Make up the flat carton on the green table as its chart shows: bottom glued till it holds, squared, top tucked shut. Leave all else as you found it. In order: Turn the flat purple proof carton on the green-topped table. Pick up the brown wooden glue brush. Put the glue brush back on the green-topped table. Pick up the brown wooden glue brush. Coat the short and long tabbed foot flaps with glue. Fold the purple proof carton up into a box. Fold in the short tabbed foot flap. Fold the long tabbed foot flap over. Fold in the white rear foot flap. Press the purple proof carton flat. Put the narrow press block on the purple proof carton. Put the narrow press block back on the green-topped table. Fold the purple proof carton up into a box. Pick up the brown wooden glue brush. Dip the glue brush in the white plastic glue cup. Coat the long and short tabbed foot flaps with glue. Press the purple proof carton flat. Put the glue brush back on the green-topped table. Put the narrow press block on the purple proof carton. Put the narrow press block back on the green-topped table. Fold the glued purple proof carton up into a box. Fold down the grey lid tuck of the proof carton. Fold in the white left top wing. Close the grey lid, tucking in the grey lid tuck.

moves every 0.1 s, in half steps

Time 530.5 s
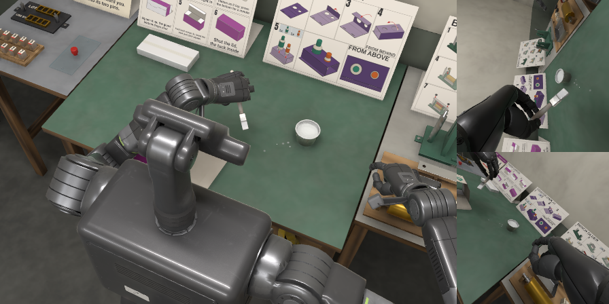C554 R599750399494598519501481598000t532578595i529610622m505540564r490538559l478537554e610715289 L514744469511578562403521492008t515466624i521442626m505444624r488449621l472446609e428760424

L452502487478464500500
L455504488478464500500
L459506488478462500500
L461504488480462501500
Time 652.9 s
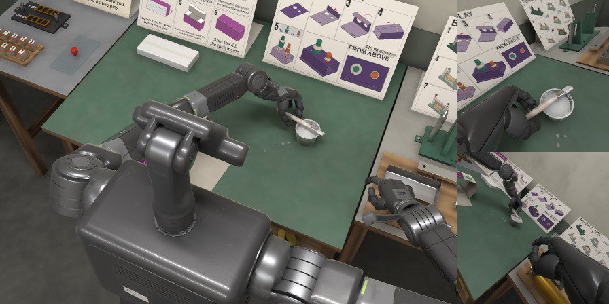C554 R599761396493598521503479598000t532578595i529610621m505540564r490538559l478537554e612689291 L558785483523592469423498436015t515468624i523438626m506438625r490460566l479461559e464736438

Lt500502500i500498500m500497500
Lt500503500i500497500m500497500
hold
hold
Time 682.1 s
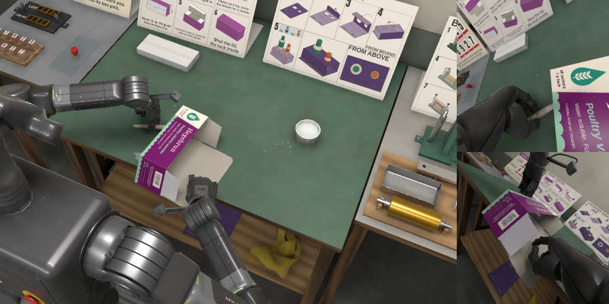C554 R486797421494598521501479598000t532578595i529610621m505540564r490538559l478537554e524757317 L453787481500598479497479402008t515465624i524442625m505441625r490458556l478458551e374734453

L493498503
L493498503
L491498504
L493500503
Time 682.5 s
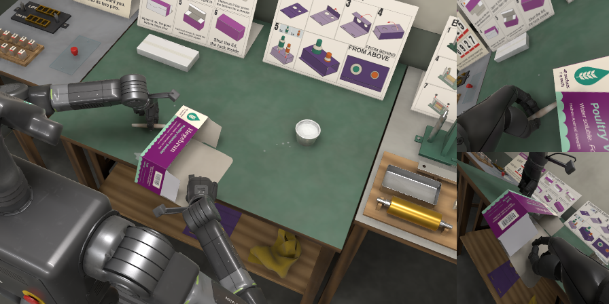C554 R486797421494598521501479598000t532578595i529610621m505540564r490538559l478537554e524757317 L452787481500598479497479402008t515465624i524442625m505441625r490458556l478458551e373734453

L493500503
L493498503
L491498504
L493498503
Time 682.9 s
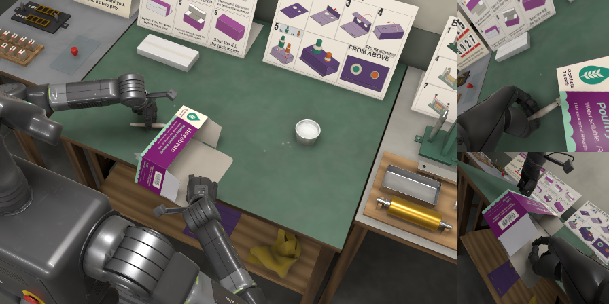C554 R486797421494598521501479598000t532578595i529610621m505540564r490538559l478537554e524757317 L451787482500598479497479402008t515465624i524442625m505441625r490458556l478458551e372734453

L494500505
L494498505
L491498504
L491498504
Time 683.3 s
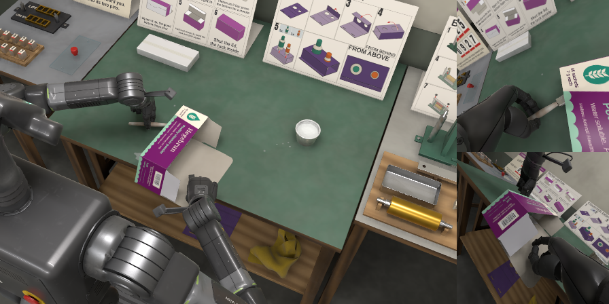C554 R486797421494598521501479598000t532578595i529610621m505540564r490538559l478537554e524757317 L449787483500598479497479402008t515465624i524442625m505441625r490458556l478458551e371734454

L491500504
L493500503
L493498503
L493498503
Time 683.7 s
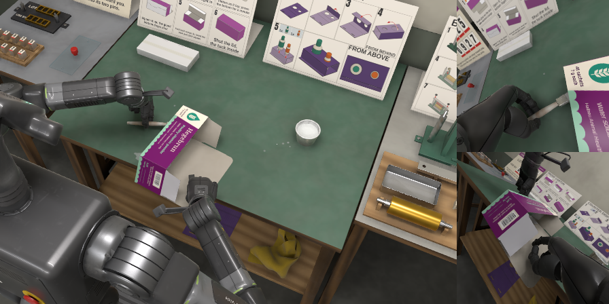C554 R486797421494598521501479598000t532578595i529610621m505540564r490538559l478537554e524757317 L448787484500598479497479402008t515465624i524442625m505441625r490458556l478458551e369734454

L492494497
L492494488e491494504
L502496481
L515502480
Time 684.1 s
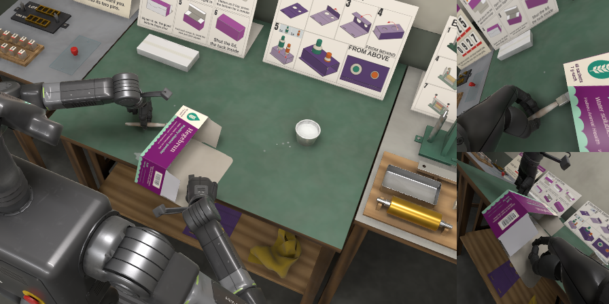C554 R486797421494598521501479598000t532578595i529610621m505540564r490538559l478537554e524757317 L448787482500598479497479402008t515465624i524442625m505441625r490458556l478458551e368733454

L527504478
L528506480
L521506488
L510504498
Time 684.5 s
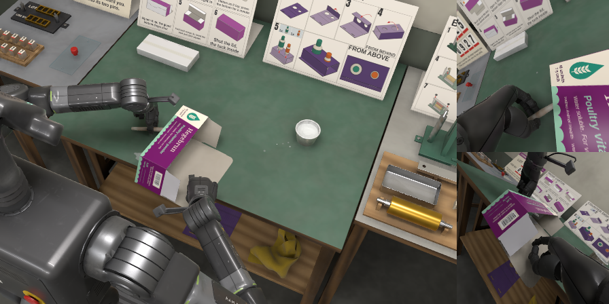C554 R486797421494598521501479598000t532578595i529610621m505540564r490538559l478537554e524757317 L452788479500598479497479402008t515465624i524442625m505441625r490458556l478458551e373735453

L504502503
L502500504
L503500505
L503500505
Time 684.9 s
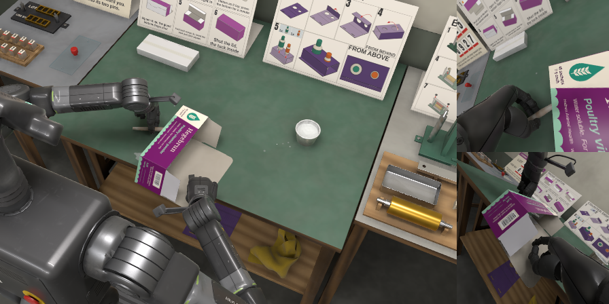C554 R486797421494598521501479598000t532578595i529610621m505540564r490538559l478537554e524757317 L453789480500598479497479402008t515465624i524442625m505441625r490458556l478458551e373735453

L498500505
L495500504
Ri498492503 L491500504t501491498i499506498m500505498
L493500503
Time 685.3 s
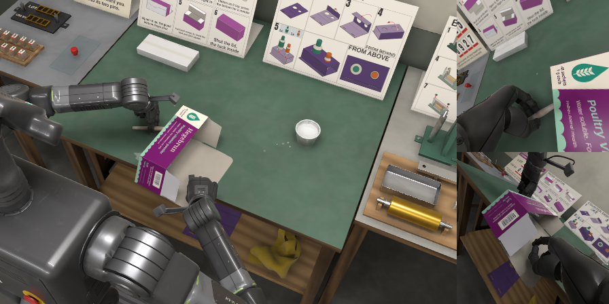C554 R486797421494598521501479598000t532578595i529610621m505540564r490538559l478537554e524757317 L452789480500598479497479402009t515466624i524443625m505442625r490458556l478458551e373735453

L491498504
L493498503
Ri499492502 L493498503
L493500503
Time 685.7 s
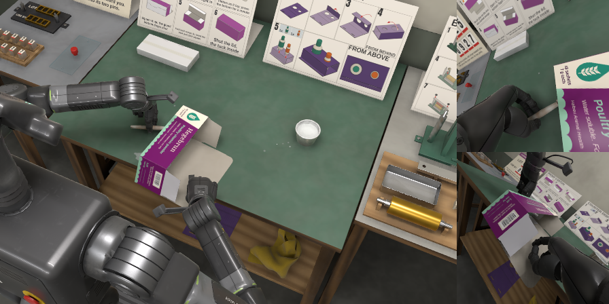C554 R486797421494598521501479598000t532578595i528610621m505540564r490538559l478537554e524757317 L451789481500598479497479402009t515466625i524443625m506442625r490458556l478458551e372735453

L493500503
L493500503
L495498503
hold
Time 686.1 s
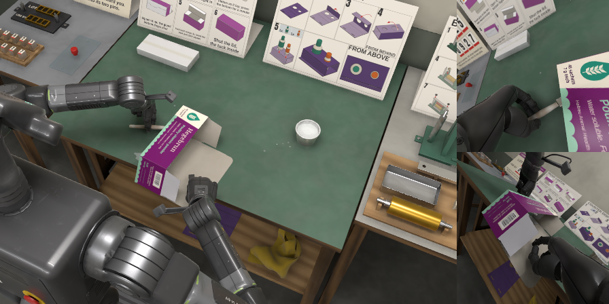C554 R486797421494598521501479598000t532578595i529610621m505540564r490538559l478537554e524757317 L450789482500598479497479402009t515466625i524443625m506442625r490458556l478458551e371735453

hold
hold
L498498501
L495498503t502489497i499505498
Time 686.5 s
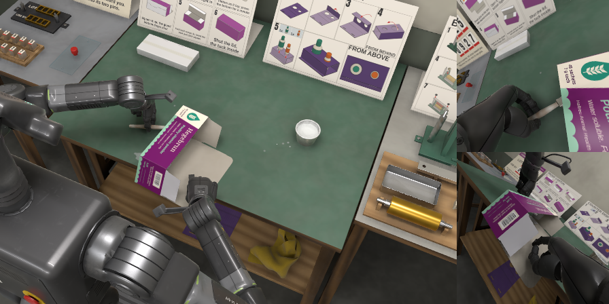C554 R486797421494598521501479598000t532578595i529610621m505540564r490538559l478537554e524757317 L450789482500598479497479402009t515466625i524443625m506442625r490458556l478458551e371735453

L493498503
L491498504
L493500503
L493500503
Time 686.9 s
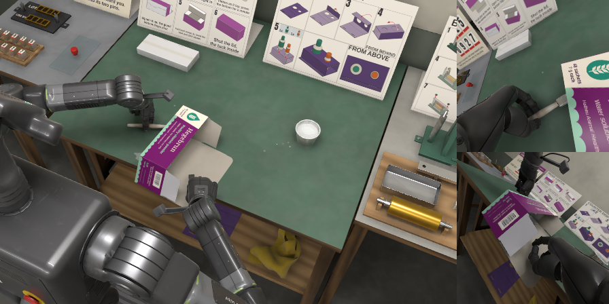C554 R486797421494598521501479598000t532578595i529610621m505540564r490538559l478537554e524757317 L448789483500598479497479402009t515466625i524443625m506442625r490458556l478458551e370735453

L495498503
L493498503
L493496499
L493496494
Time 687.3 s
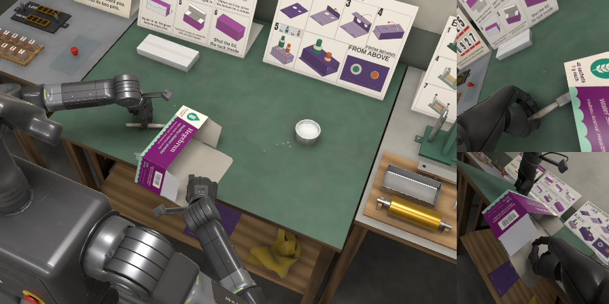C554 R486797421494598521501479598000t532578595i529610621m505540564r490538559l478537554e524757317 L447789483500598479497479402009t515466625i524443625m506442625r490458556l478458551e368734453

Ri500493503 L494494492
L490492494
L481488502
L471482509
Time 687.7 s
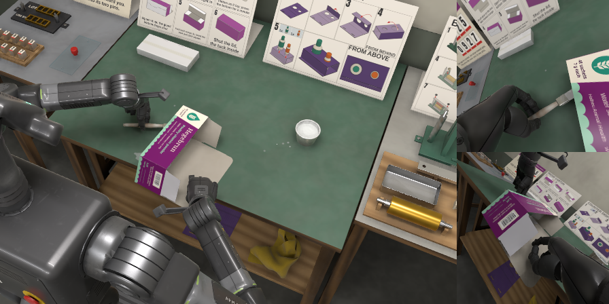C554 R486797421494598521501479598000t532578595i529610622m505540564r490538559l478537554e524757317 L445787483500598479497479402009t515466625i524442625m506442625r490458556l478458551e366734454

Ri499493502 L465480514
L465480514e469482506
L476488509
L489492505
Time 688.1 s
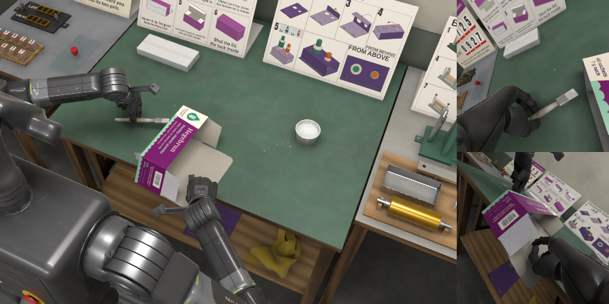C554 R486797421494598521501479598000t532578595i529610621m505540564r490538559l478537554e524757317 L439784485500598479497479402009t515466625i524442625m506442625r490458556l478458551e361732454

Ri499493502
hold
hold
hold
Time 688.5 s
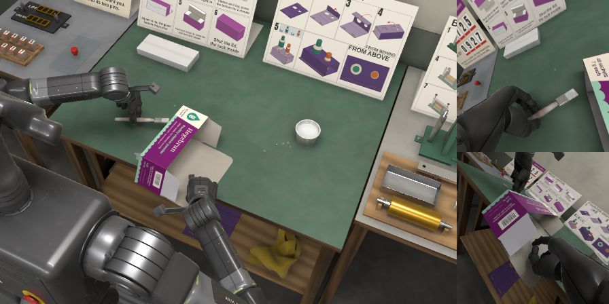C554 R486797421494598521501479598000t532578595i529610621m505540564r490538559l478537554e524757317 L439784485500598479497479402009t515466625i524442625m506442625r490458556l478458551e361731454

hold
L503486534500516500500
L508474567500530500500
L517466592500540500500
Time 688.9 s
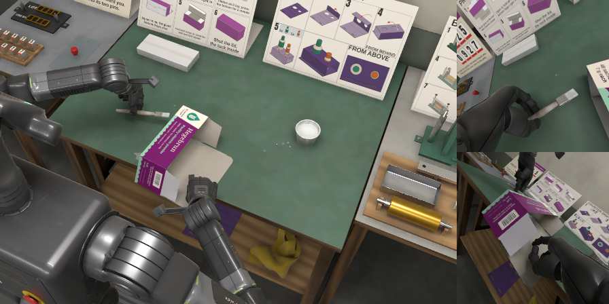C554 R486797421494598521501479598000t532578595i529610621m505540564r490538559l478537554e524757317 L440781493497598479486479403009t515466625i524442625m506442625r490458556l478458551e361729455

L529472588498542501500
L551480584496542502500
L572486581496542502500
Ri499493503 L586492565496538502500
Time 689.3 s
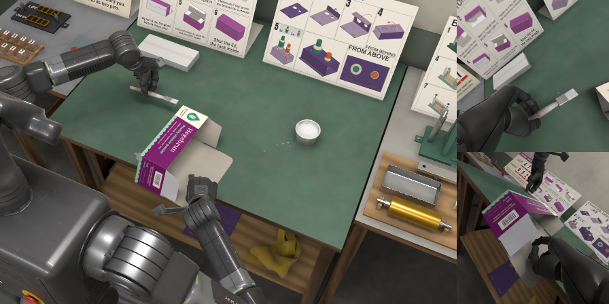C554 R486797421494598521501479598000t532578595i529610621m505540564r490538559l478537554e524757317 L450778509490597478460476412009t515466625i524442625m506442625r490458556l478458551e374724458

L589494544496530502500
L583498507498518501500
L574498478
L566502462
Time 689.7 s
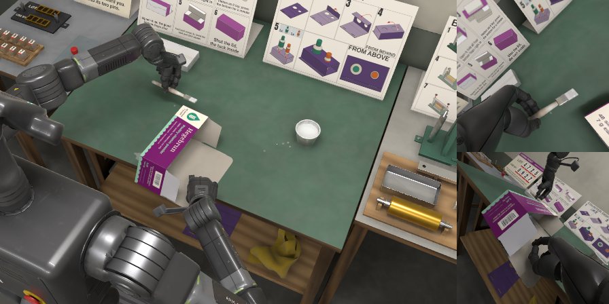C554 R486797421494598521501479598000t532578595i529610622m505540564r490538559l478537554e524757317 L465778510487596477451474417009t515466625i524442625m506442625r490458556l478458551e395720454

L563500459502500499500
Ri498494502 L564500457e547492482
L562500457
L564500457
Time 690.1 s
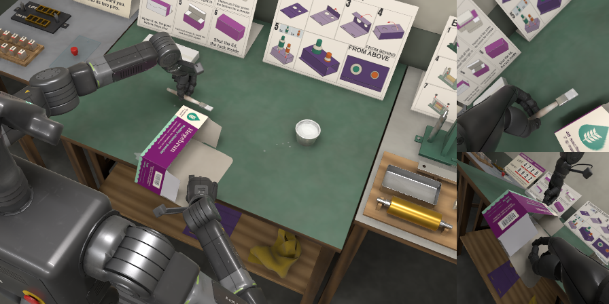C554 R486797421494598521501479598000t532578595i529610622m505540564r490538559l478537554e524757317 L477778502487597478451474417009t515466625i524442625m506442625r490458556l478458551e404719451

L557500457e550488479
L538498464e523490489
L513498472e495498504
Ri499493502 L493500477e473508513
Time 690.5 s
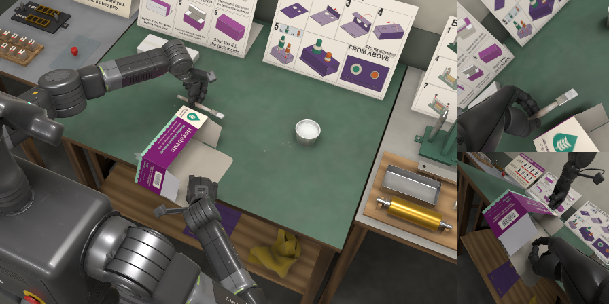C554 R486797421494598521501479598000t532578595i529610621m505540564r490538559l478537554e524757317 L484779496487597478451474417009t515466625i524442625m506442625r490458556l478458551e409717448

L485498478
L486496480
L489494481t500489496
L488494484
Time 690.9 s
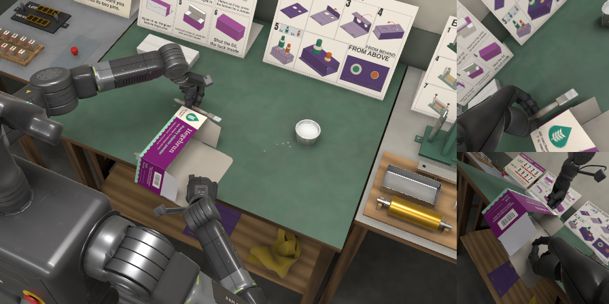C554 R486797421494598521501479598000t532578595i529610621m505540564r490538559l478537554e524757317 L482778492487597478451474417008t515466624i524442625m506442625r490458556l478458551e404719451

L488492484
Ri499493502 L488492484
L490494483
L489494485
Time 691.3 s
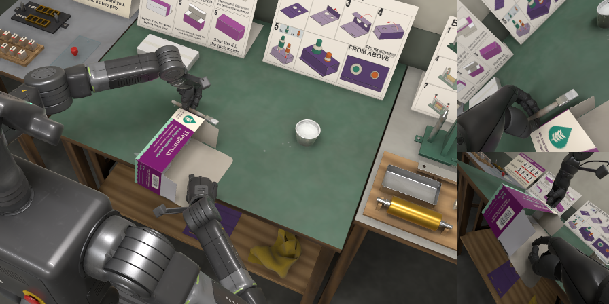C554 R486797421494598521501479598000t532578595i529610621m505540564r490538559l478537554e524757317 L480777489487597478451474417008t514466624i524442625m506442625r490458556l478458551e400720453

L489494485
L488494484
L488496484
L490496483
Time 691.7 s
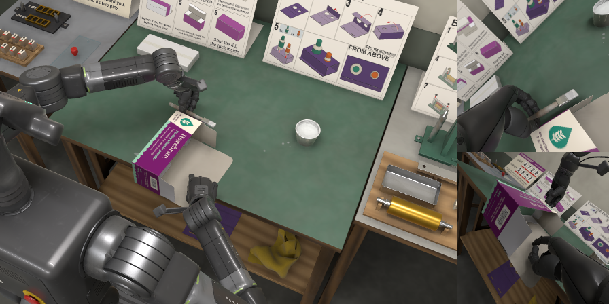C554 R486797421494598521501479598000t532578595i529610621m505540564r490538559l478537554e524757317 L478777486487597478451474417008t514466624i524442625m506442625r490458556l478458551e396720454

L490496483
L490498483
L489498485
L493498490
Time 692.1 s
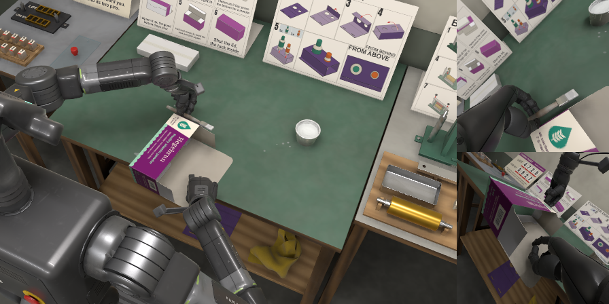C554 R486797421494598521501479598000t532578595i529610621m505540564r490538559l478537554e524757317 L476776483487597478451474417008t514466624i524442625m506442625r490458556l478458551e394721455

L496498495
hold
hold
hold
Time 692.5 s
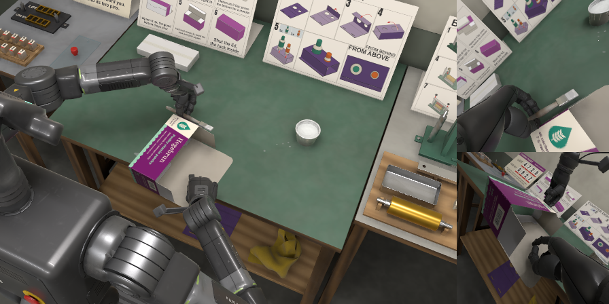C554 R486797421494598521501479598000t532578595i529610621m505540564r490538559l478537554e524757317 L476776483487597478451474417008t514466624i524442625m506442625r490458556l478458551e393721455

Ri498492503 L505498511
L511498523
L510498535
L496500544
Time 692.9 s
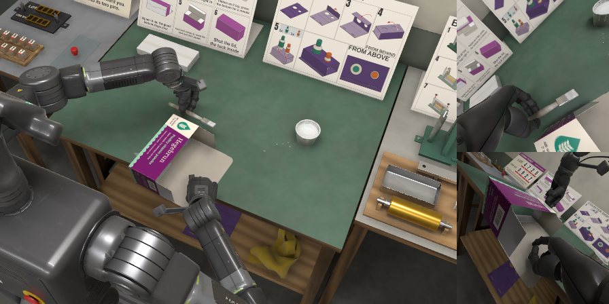C554 R486797421494598521501479598000t532578595i529610621m505540564r490538559l478537554e524757317 L478777487487597477451474417008t514466624i524442625m506442625r490458556l478458551e396721454

L461502554
L430502562t502489497i499504499e449494518
L407502566
L405500565
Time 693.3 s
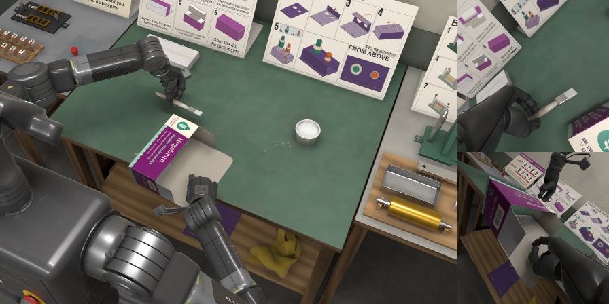C554 R486797421494598521501479598000t532578595i528610621m505540564r490538559l478537554e524757317 L465777499487597478451474417008t515465624i523442626m506442625r490458556l478458551e389720456

L405504556502496499500
L404504545505492497500i499506498
L415508516514482496500
L430508482519474493500
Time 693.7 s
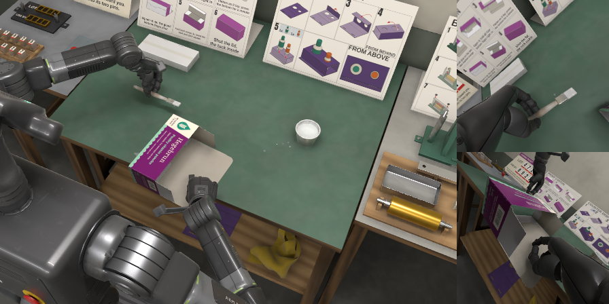C554 R486797421494598521501479598000t532578595i528610622m505540564r490538559l478537554e524757317 L449779506490598482457480412008t515465624i523442625m506442625r490458556l478458551e374721458

L445510458521470492500e412514495
L450510451521468492500e423514492
Ri500493502 L454510449523468492500e435516489
L457510447521468492500
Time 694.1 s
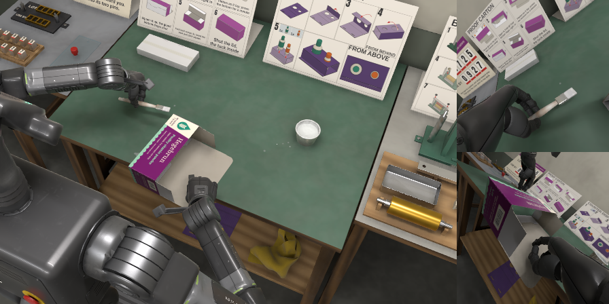C554 R486797421494598521501479598000t532578595i528610621m505540564r490538559l478537554e524757317 L439781497498600496476496403008t515465624i523442625m506442625r490458556l478458551e358724457

L472512445513472494500t500490497
L487514440505478497500
L499516436500482500500
L501516437498484501500
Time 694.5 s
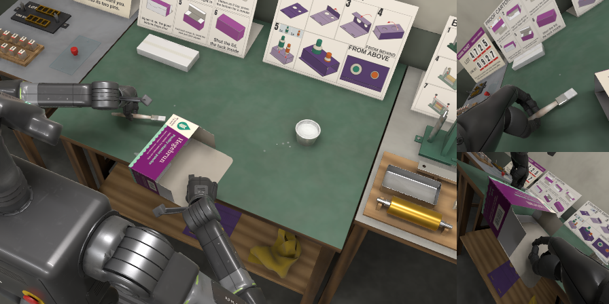C554 R486797421494598521501479598000t532578595i529610621m505540564r490538559l478537554e524757317 L437784486501600500490500400008t515465624i523442625m506442625r490458556l478458551e355729455

L500510458498488501500
Ri499493503
hold
hold
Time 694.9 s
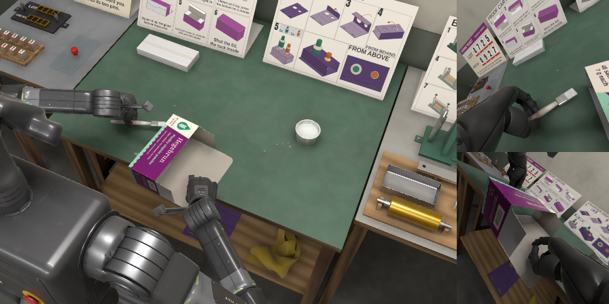C554 R486797421494598521501479598000t532578595i529610622m505540564r490538559l478537554e524757317 L437785482500600500494500400008t515465624i523442625m506442625r490458556l478458551e356731454

R500500500
R501490502i499494502
R500470500
R505444496i499495501
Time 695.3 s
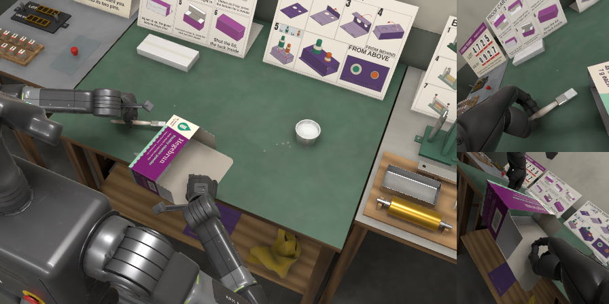C554 R486794421494598520501480598000t532578595i528605623m505540564r490538559l478537554e525756318 L437785482500600500494500400008t515465624i523442625m506442625r490458556l478458551e356731454

R516416483i500501499
R528408471500498500500i501505498
R529424473509486500500i501506498
R524450484519476502500
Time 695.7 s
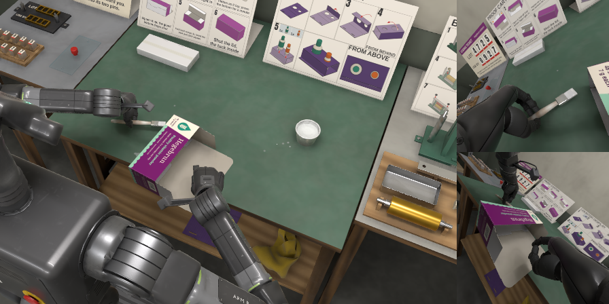C554 R491779417493597523496477597000t532578595i529609622m505540564r490538559l478537554e533747315 L437785482500600500494500400008t515465624i523442625m506442625r490458556l478458551e356731454

R513478500524468504500
R507494510524466504500 L500500500
R502504514524466504500
R501504517526466503500
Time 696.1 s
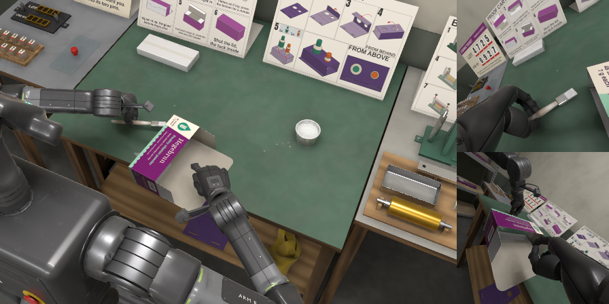C554 R492777419485592535476462589000t532578595i529610621m505540564r490538559l478537554e539736311 L437785482500600500494500400008t515465624i523442625m506442625r490458556l478458551e356731454

R500502518526468503500
R497502517523470502500
R494500516520476504500
R495500513514482502500
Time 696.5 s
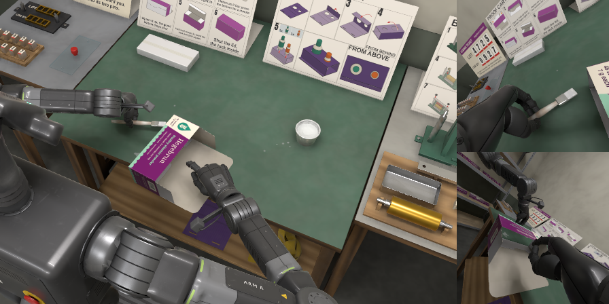C554 R491778423475586545462449577000t532578595i529610621m505540564r490538559l478537554e544727315 L437785482500600500494500400008t515465624i523442625m506442625r490458556l478458551e356731454

R500498509510490502500e531430552
R501500506507492501500e526434550
R502500504507492501500
R499502503506490499500e513458541
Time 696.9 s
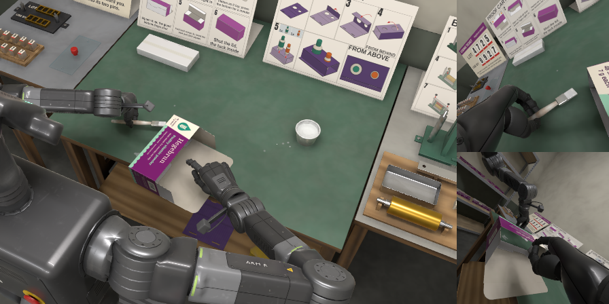C554 R492778424472583548458445572000t532578595i529610621m505540564r490538559l478537554e549715324 L437785483500600500494500400008t515465624i523442625m506442625r490458556l478458551e356731454

R499500503506490499500
R497500508509486500500
R494500516514478502500
R493500523521470503500
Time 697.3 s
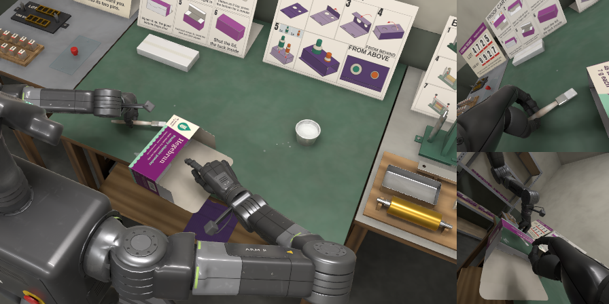C554 R492778427467579551451439562000t532578595i529610621m505540564r490538559l478537554e551710332 L437785482500600500494500400008t515465624i523442625m506442625r490458556l478458551e356731454

R492500526526466503500
R492500526525466501500
R490498527525466501500
R489496527526466503500
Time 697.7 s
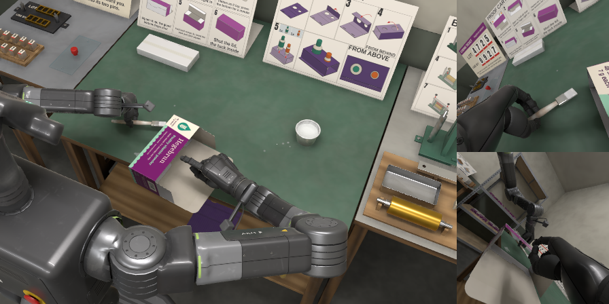C554 R490777432453570555440430538000t532578595i529610621m505540564r490538559l478537554e550709344 L437785483500600500494500400008t515465624i523442625m506442625r490458556l478458551e356731454

R487496528526466503500
R487496528526466503500
R486494531525466501500
R481496531523470502500
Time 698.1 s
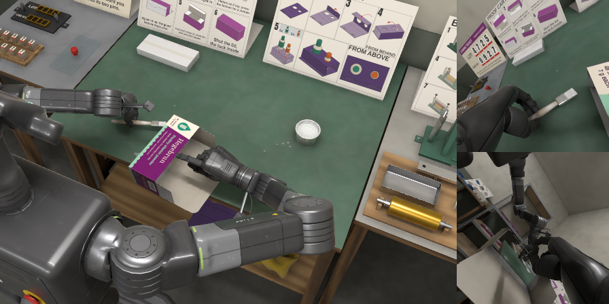C554 R487776438440559553436424512000t532578595i529610621m505540564r490538559l478537554e546713357 L437785483500600500494500400008t515465624i523442625m506442625r490458556l478458551e356731454

R473502528516478501500 Lt499490497
R469510523509488500500
R469514519
R474518515
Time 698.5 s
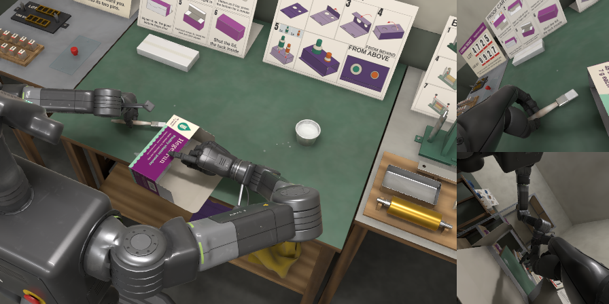C554 R482779443435556552436423502000t532578595i529610621m505540564r490538559l478537554e542717366 L437785483500600500494500400008t514465624i523442625m506442625r490458556l478458551e356731454

R486520507
R495518503
R499516498
R499510498
